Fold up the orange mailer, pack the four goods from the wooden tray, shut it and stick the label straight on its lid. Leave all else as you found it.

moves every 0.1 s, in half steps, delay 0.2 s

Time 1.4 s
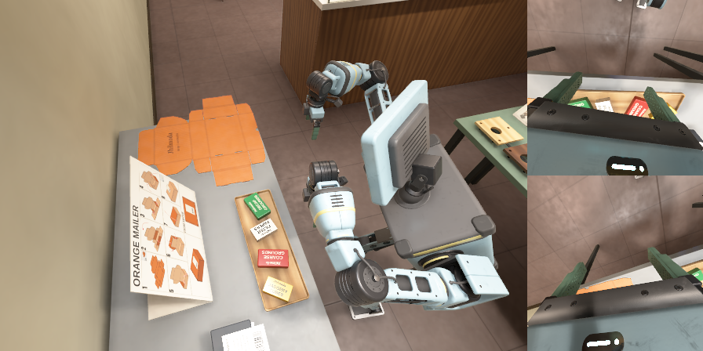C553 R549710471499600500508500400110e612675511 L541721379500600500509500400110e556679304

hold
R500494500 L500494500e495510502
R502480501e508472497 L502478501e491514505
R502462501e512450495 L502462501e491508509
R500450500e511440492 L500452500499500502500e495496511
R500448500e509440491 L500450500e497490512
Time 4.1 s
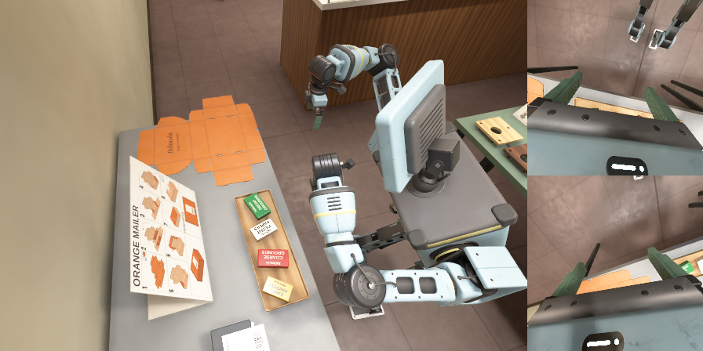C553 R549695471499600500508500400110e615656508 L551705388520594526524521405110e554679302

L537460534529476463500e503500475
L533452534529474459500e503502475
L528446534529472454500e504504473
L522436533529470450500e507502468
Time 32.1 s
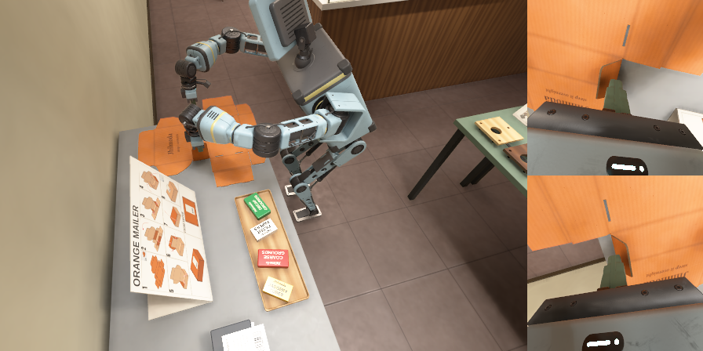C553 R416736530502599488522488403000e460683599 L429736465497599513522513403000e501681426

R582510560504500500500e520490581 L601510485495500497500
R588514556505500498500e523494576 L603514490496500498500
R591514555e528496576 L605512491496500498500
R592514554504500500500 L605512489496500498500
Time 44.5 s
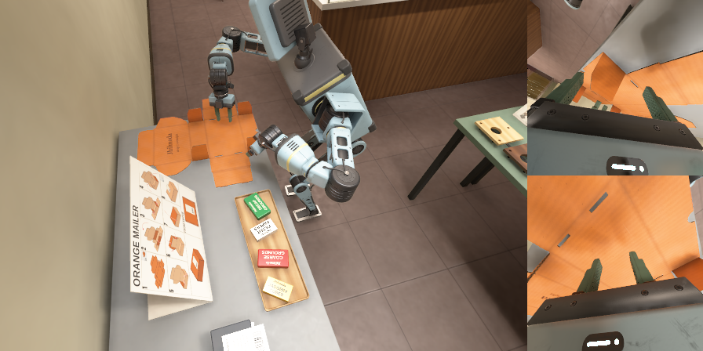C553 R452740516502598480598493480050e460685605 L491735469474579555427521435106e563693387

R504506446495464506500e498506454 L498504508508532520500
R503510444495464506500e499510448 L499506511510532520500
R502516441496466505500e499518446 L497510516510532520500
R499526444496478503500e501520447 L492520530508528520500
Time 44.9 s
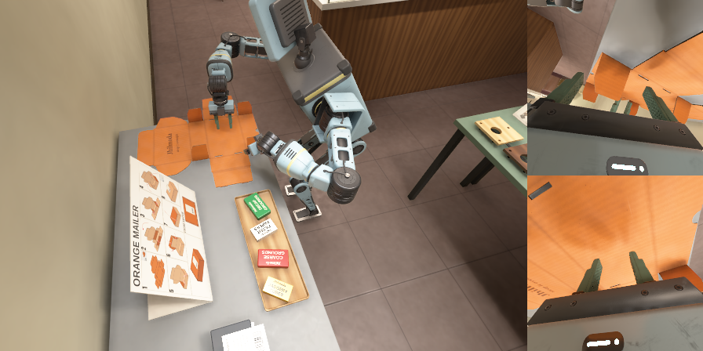C553 R453741504504597478600498508050e459687594 L491736471477572566412513455106e564695387

R497538452499490502500 L491530542506526516500
R495534469499496502500 L491534547503518512500
R496532485 L491532542503510508500
R498524495 L496518527
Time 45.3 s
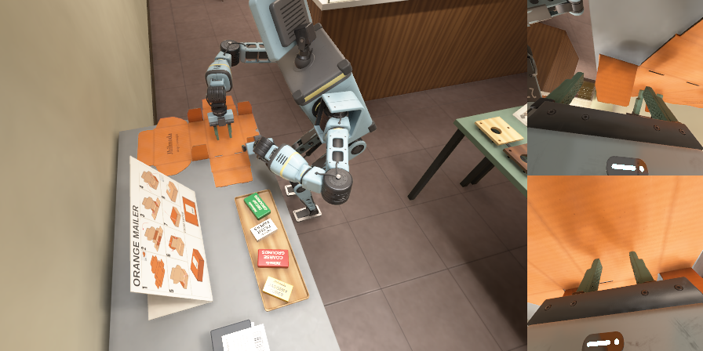C553 R453747493506597477597500523050e459691583 L489741478482566573403502475106e559697388

R501520498
R502518501 L500500500500500500500
hold
hold
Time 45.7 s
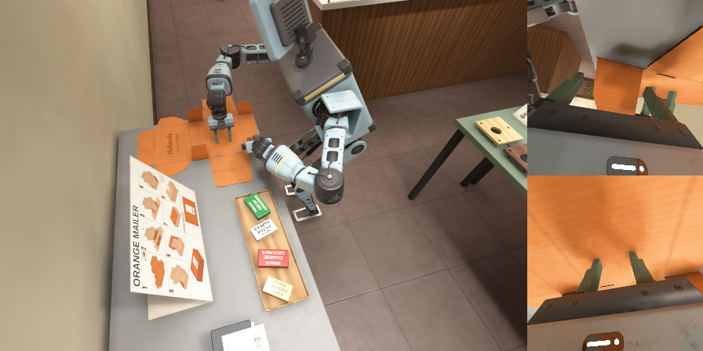C553 R452750492505597476597501523050e460694581 L488744483483564574403500477106e553699389

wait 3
L499502497
L497502496
hold
L498500499
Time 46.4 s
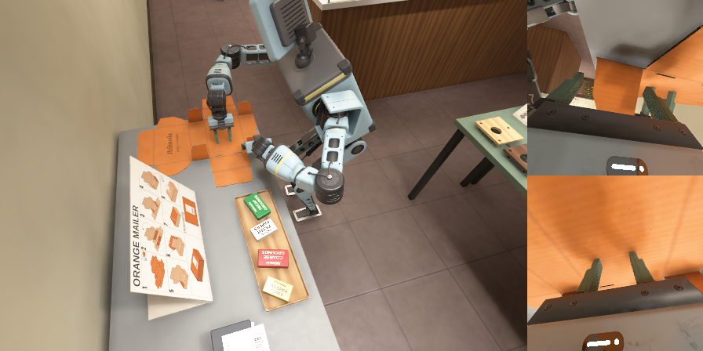C553 R452750492505597476597501523050e460694581 L488744483483564575403500477106e553699389

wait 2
L487500496e493494501
L474498494504500502500e488496503
L470486494512500503500
L471476495518500504500
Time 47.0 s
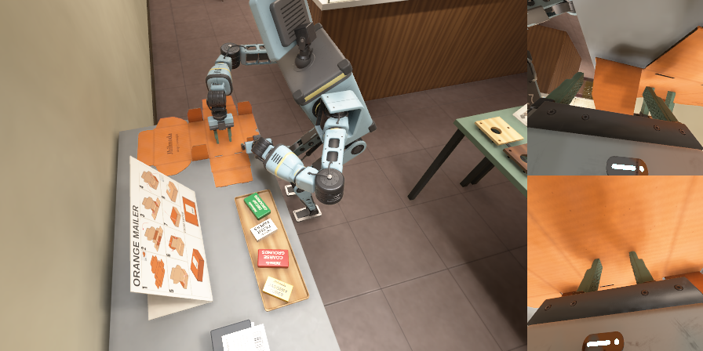C553 R452750491505597476597501523050e460694581 L487744482483564574403500477106e553699389

L471468495527500504500
L466464492532498507500
L459466489531498509500
L452470488527498509500
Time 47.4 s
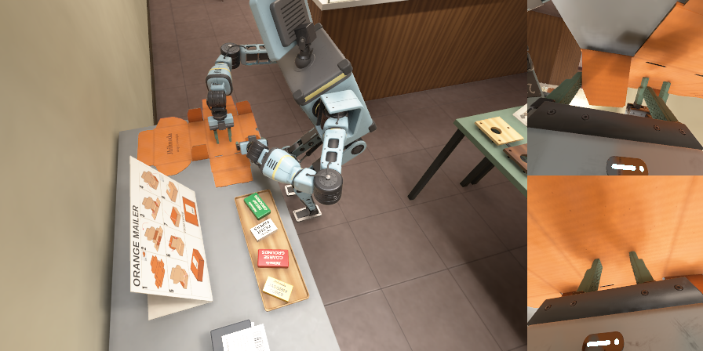C553 R452750491505597476597501523050e460694581 L482739481482554582402501478106e552700389

L447476490521498508500
L445486489514496507500
L445496489509496504500
L446504487e470526512
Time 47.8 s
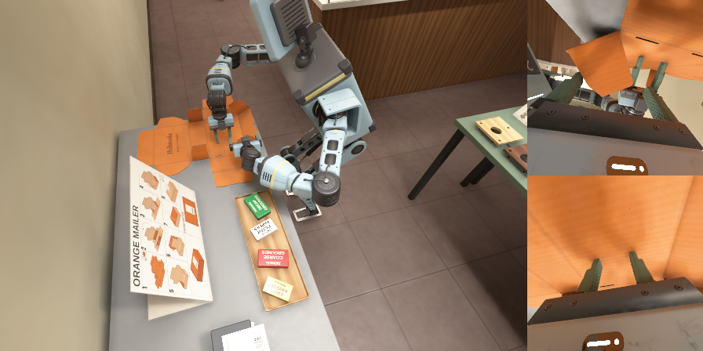C553 R452750491505597476597501523050e460694581 L475733480480537591402501479107e551705389

L448512488e469530514
L452518488e472518511
L459522489494498504500
L466524492492500503482
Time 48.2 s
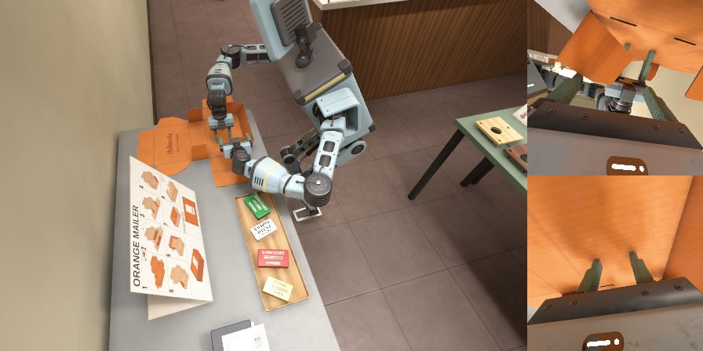C553 R452750492505597476597501523050e459694581 L464730478479530593403502478106e544709392

L479522497494500504500
L492516498
hold
L496512498496500503483
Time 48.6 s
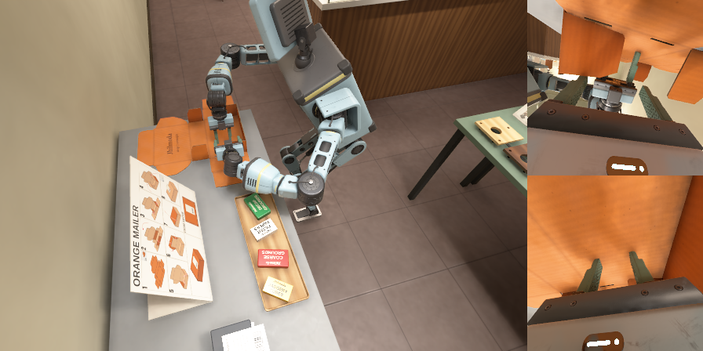C553 R452750492505597476597501523050e459694581 L458732476479531593403502478088e539711394

hold
hold
hold
hold
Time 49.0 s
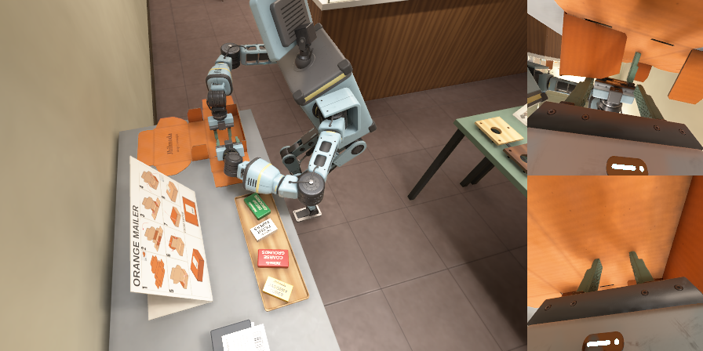C553 R452750492505597476597501523050e459694581 L458732476479532593402501478072e540711394

hold
R504498500501500498485
R510474503
R514438503e502462505
R516414503e505446504
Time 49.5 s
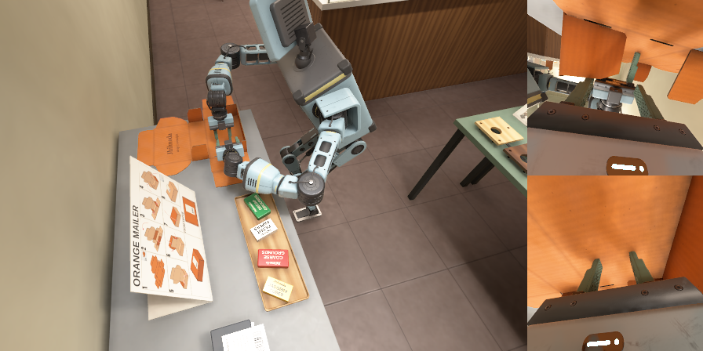C553 R452750492505597477597500523043e459694581 L458732476479532593402501478072e540711394

R524406501498500499500e505448507
R538416499495500497500e506454510
R564448491490500497500
R586478484485500495500
